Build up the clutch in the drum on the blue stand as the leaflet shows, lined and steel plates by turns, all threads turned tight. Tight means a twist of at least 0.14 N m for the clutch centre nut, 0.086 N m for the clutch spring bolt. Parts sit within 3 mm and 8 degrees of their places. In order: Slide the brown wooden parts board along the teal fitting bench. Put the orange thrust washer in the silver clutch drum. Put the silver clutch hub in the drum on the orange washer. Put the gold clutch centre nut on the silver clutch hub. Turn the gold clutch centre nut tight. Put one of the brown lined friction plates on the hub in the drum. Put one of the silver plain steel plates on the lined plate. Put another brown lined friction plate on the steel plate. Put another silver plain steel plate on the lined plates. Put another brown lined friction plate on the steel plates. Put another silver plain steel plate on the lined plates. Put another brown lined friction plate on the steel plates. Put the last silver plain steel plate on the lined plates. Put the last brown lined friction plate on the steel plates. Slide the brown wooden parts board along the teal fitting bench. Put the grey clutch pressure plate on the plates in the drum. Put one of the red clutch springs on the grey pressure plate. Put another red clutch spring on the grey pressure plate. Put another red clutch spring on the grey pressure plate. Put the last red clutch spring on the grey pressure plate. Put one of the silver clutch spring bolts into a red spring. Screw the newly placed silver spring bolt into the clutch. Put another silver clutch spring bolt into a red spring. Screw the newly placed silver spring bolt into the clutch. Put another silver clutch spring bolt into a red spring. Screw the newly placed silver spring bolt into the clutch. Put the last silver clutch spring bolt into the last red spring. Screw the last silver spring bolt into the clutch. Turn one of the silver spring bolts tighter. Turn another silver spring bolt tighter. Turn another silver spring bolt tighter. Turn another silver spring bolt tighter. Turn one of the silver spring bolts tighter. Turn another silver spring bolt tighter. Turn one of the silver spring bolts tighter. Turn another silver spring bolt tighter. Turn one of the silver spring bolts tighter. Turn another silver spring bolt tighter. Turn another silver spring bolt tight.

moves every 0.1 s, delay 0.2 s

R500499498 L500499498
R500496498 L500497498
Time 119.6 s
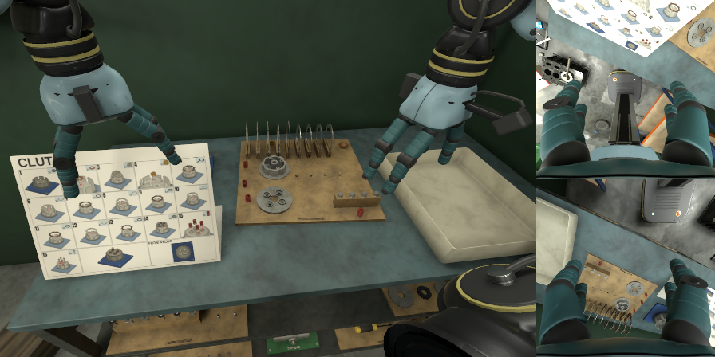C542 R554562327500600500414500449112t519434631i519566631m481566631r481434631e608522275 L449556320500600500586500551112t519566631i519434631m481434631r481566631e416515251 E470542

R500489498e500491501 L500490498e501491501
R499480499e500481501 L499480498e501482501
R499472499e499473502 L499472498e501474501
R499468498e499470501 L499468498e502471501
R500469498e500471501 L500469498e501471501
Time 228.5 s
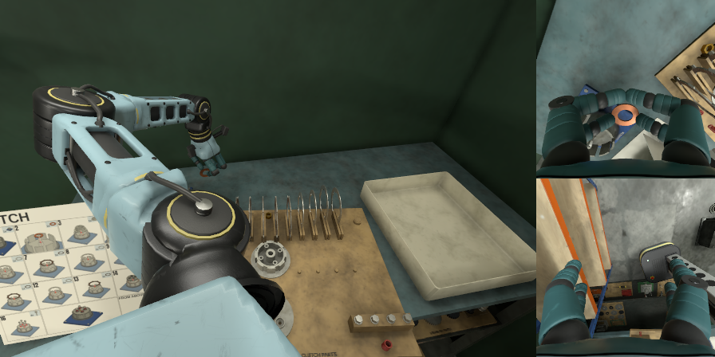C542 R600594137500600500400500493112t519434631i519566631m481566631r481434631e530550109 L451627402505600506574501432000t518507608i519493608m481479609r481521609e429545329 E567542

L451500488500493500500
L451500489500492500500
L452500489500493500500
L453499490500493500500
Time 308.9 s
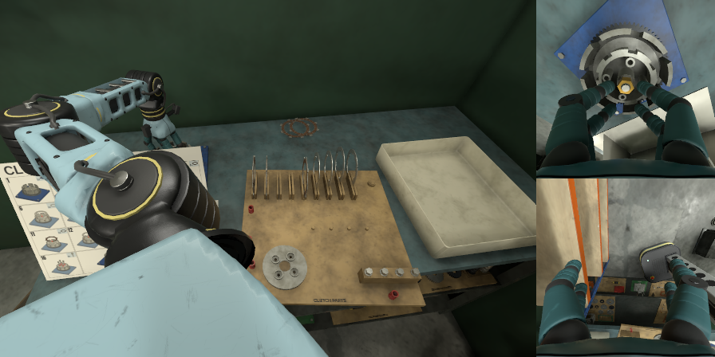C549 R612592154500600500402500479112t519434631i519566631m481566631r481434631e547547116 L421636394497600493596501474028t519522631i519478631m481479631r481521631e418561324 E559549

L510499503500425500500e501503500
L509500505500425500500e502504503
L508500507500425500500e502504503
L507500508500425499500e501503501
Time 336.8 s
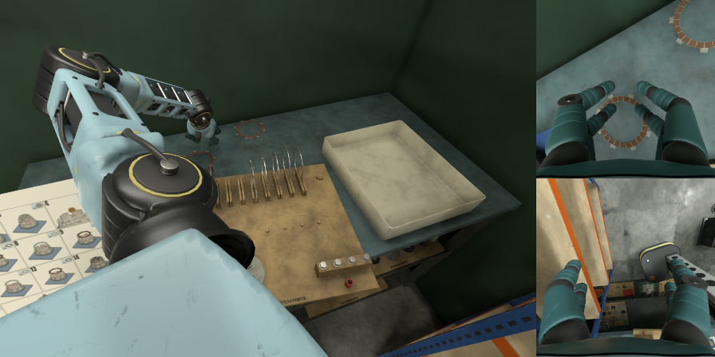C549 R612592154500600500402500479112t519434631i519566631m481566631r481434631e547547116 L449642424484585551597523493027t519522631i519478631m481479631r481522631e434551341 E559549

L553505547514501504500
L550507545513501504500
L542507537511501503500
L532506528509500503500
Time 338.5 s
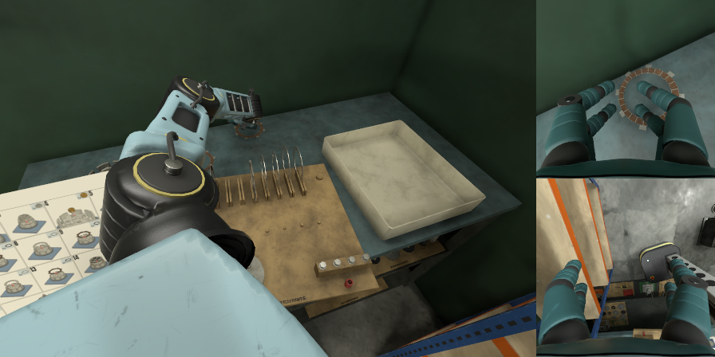C549 R612592154500600500402500479112t519434631i519566631m481566631r481434631e547547116 L475646449478569569595531499027t519522631i519478631m481479631r481522631e463568351 E559549

L499507500
L499508499
L499507499
L499506499
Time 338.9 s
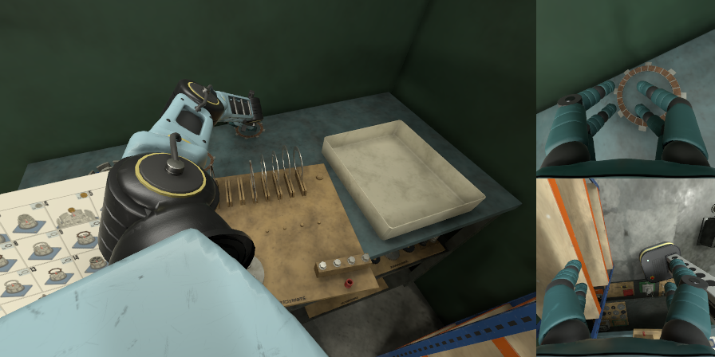C549 R612592154500600500402500479112t519434631i519566631m481566631r481434631e546547116 L475649449478569569595531499027t519522631i519478631m481479631r481522631e465570350 E559549

L500506500
L500506499
L499506499
L499505499
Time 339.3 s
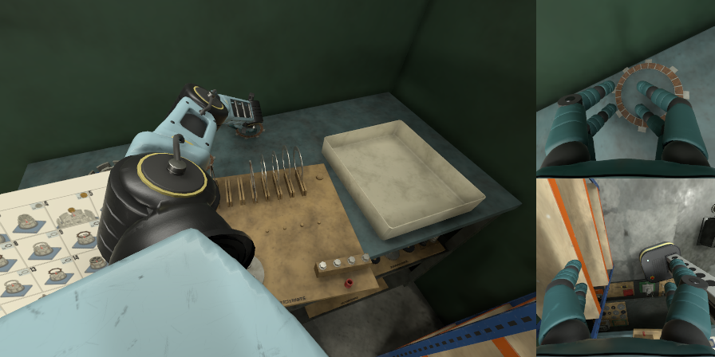C549 R612592154500600500402500479112t519434631i519566631m481566631r481434631e546547116 L475651449478569569595531499027t519522631i519478631m481479631r481522631e467572350 E559549

L499505499
L499499499
Lr500501501
hold
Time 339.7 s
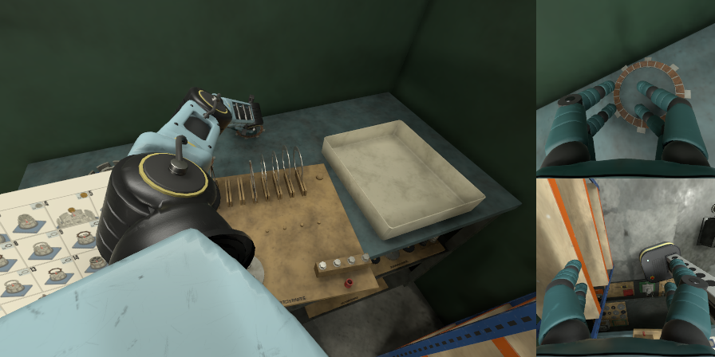C549 R612592154500600500402500479112t519434631i519566631m481566631r481434631e546547116 L475652449478569569595531499027t519522631i519478631m481479631r481520630e468573350 E559549

L500499500
hold
hold
Lr500501500
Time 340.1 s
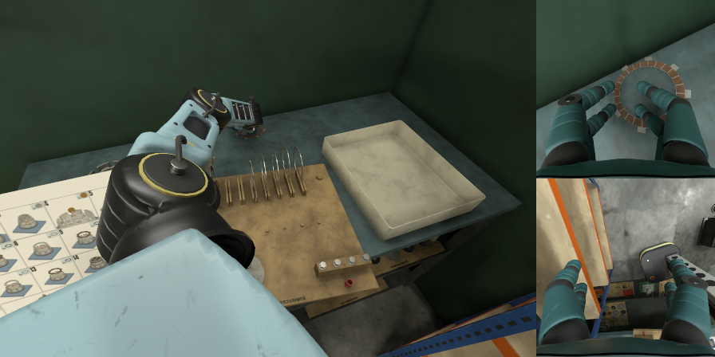C549 R612592154500600500402500479112t519434631i519566631m481566631r481434631e547547116 L475652449478569569595531499027t519522631i519478631m481479631r481521631e467572350 E559549

L499500497
L498500494r500502500
L496500491
L496500489
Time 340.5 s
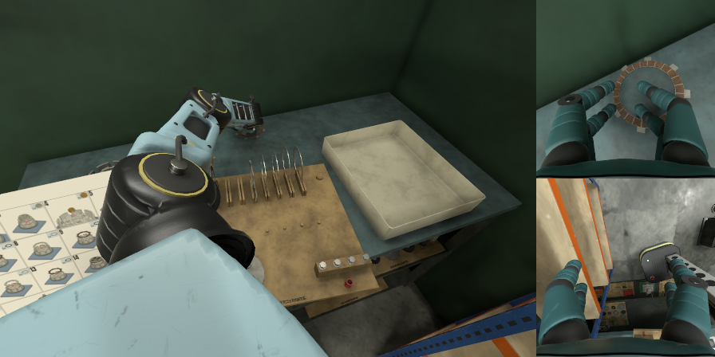C549 R612592154500600500402500479112t519434631i519566631m481566631r481434631e546547116 L475652448478569569595531499027t519522631i519478631m481479631r481521631e466572350 E559549

L495501487498500499500
L494501485496500498500
L492502481493500497500
L490502477490500497500r500502501
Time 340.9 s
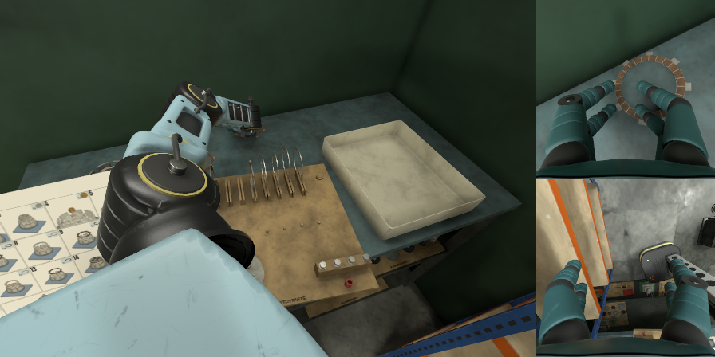C549 R612592154500600500402500479112t519434631i519566631m481566631r481434631e546547116 L474652445479570568595530498027t519522631i519478631m481479631r481521631e462569350 E559549

L488502473488500497500
L487502471486500496500
L487501470486500496500r500503501
L488501469486500496500r500504501
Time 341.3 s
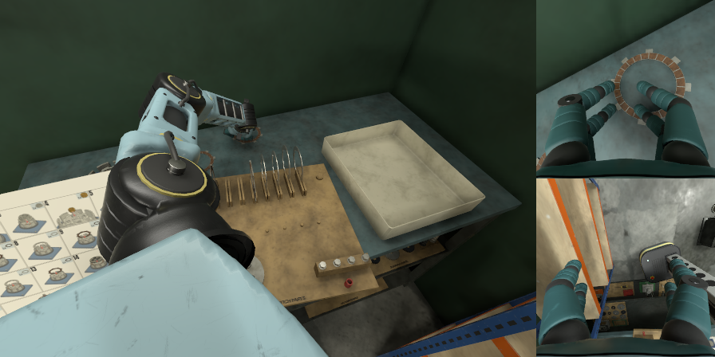C549 R612592154500600500402499479112t519434631i519566631m481566631r481434631e547547117 L471653438481578560596527496027t519522631i519478631m481479631r481520631e454564350 E559549

L488500469486500496500
L488499469486500496500r500504501
L488499470486500496500
L489498472486500496500r500502501
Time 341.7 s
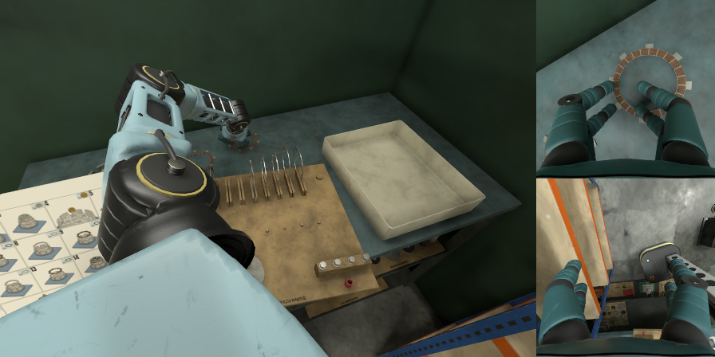C549 R612592154500600500402500479112t519434631i519566631m481566631r481434631e547547116 L467653428485586548597522492027t519522631i519478631m481479631r481522631e447559348 E559549

L490498475488500496500r500500501
L491497479490500496500r500498500
L494497485493500497500
Lr500498499
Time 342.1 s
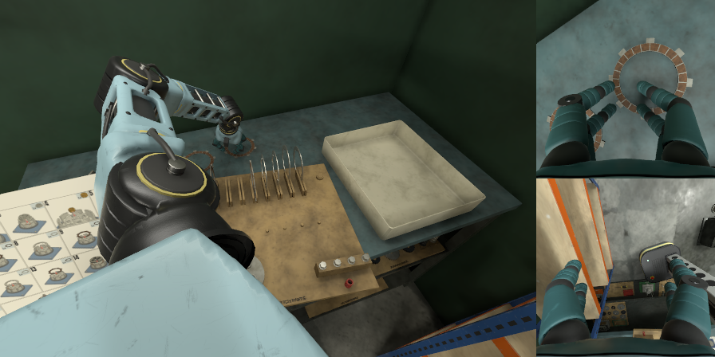C549 R612592154500600500402500479112t519434631i519566631m481566631r481434631e547547116 L464653420488592537598517490027t519522631i519478631m481479631r481524632e442556346 E559549

L498499496
hold
L499500499499500500500
hold
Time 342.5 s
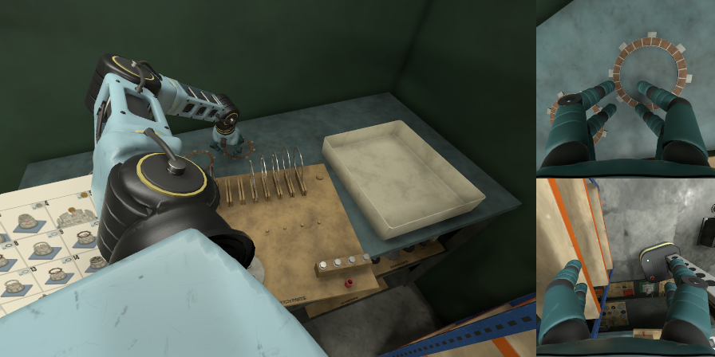C549 R612592154500600500402500479112t519434631i519566631m481566631r481434631e547547116 L463652418490594534598515489027t519522631i519478631m481479631r481522631e441555345 E559549

hold
L500498499
L500493501
L501486502
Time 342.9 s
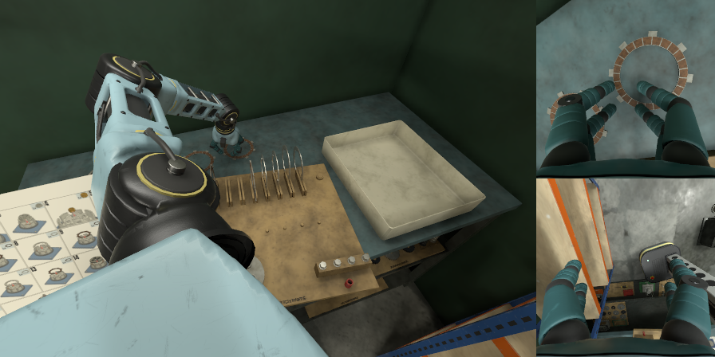C549 R612592154500600500402500479112t519434631i519566631m481566631r481434631e547547116 L463653418490594533598515489027t519522631i519478631m481479631r481522631e441555345 E559549

L501482503
L501481503
L500486502
hold
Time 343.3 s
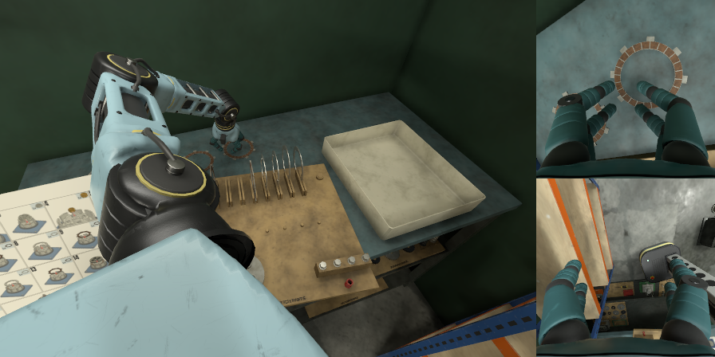C549 R612592154500600500402500479112t519434631i519566631m481566631r481434631e547547116 L464648419490594533598515489027t519522631i519478631m481479631r481522631e439554344 E559549

hold
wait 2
Lm500499500
Lt500506502i500494502m500493502r500506502
Lt500521504i500479504m500479504r500521504
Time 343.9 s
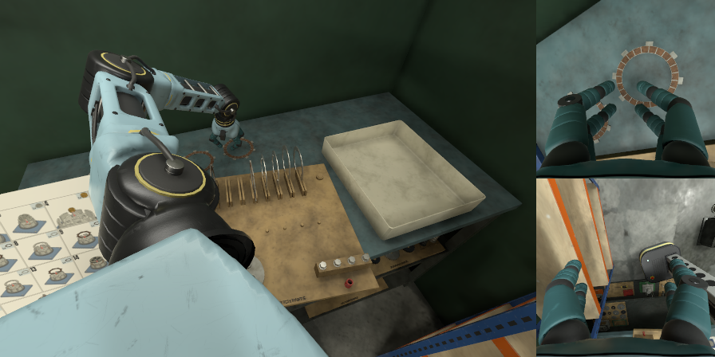C549 R612592154500600500402500479112t519434631i519566631m481566631r481434631e547547116 L464646419490594533598515489027t519522631i519478631m481479631r481522631e439553344 E559549

Lt500532502i500465502m500465502r500535502
Lt500537498i500462498m500462498r500539498
Lt500527496i500471496m500471496
Lt500515497
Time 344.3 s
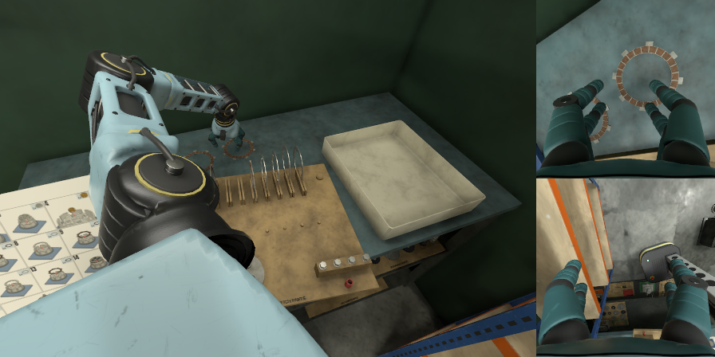C549 R612592154500600500402500479112t519434631i519566631m481566631r481434631e547547116 L464646419490594533598515489085t519551634i519450634m481450635r481550635e439553344 E559549

hold
hold
L501499498499492497500t500494500i500506500m500506500r500495500
L502498497498483493500t500488500i500513500m500512500r500488500
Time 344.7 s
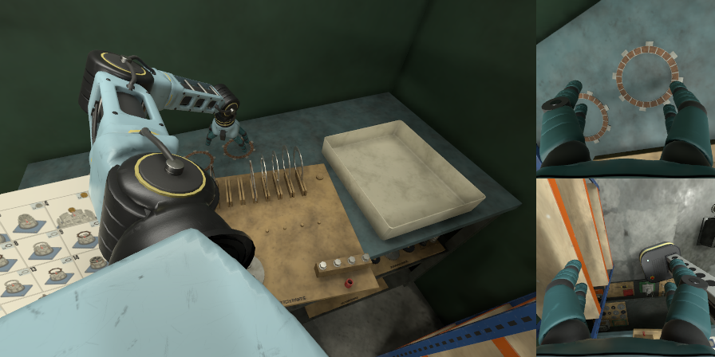C549 R612592154500600500402500479112t519434631i519566631m481566631r481434631e547547116 L464646419490594533598515489112t519566631i519434631m481434631r481565631e439553344 E559549

L504497496496469489500t500488500m500512500
L505497496495458485500t500488500i500512500m500511500r500489500
L506498495493449484500t500488500i500512500m500511500r500490500
L508499494492444483500t500488495i500512495m500511497r500489498
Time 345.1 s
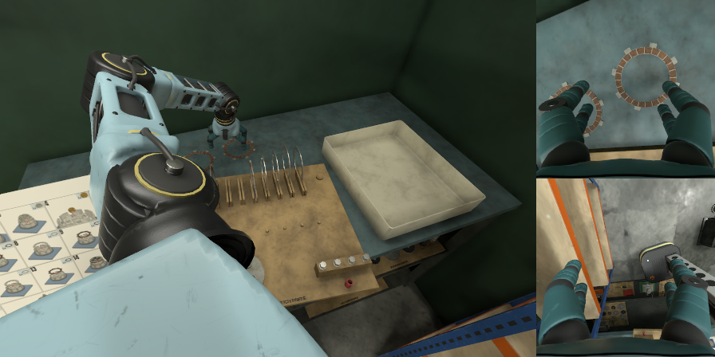C549 R612592154500600500402500479112t519434631i519566631m481566631r481434631e547547116 L465646418491596527599505515090t519553631i519447631m481446631r481554631e440554345 E559549

L508500494491441485500t500488489i500512490m500511492r500489493
L508502493490441486500t500483482i500516484m500513486r500488487
L508506494490442489500t500486485i500515484m500516483r500484483
L508511494490445491500t500489489i500512487m500513486r500486485
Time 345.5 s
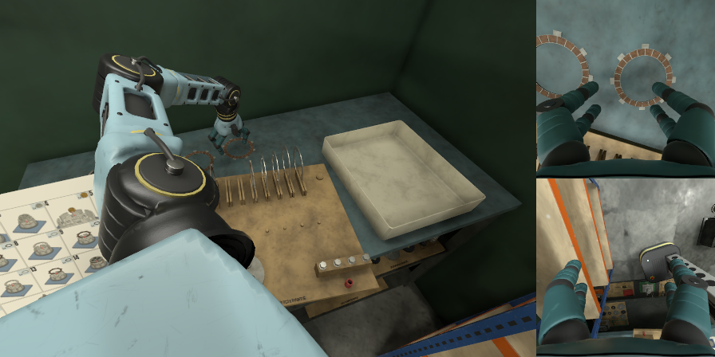C549 R612592154500600500402500479112t519434631i519566631m481566631r481434631e547547116 L467646416495599514572494569058t518537622i519462623m481460625r481541626e443556346 E559549

L506512495491454494500t500492494i500508491m500510490r500489489
L504511496493464496500t500492497i500508495m500509494r500492493
L502507497496478498500t500492498i500509497m500508496r500492496
L501504498t500496499i500503499m500508498r500492498
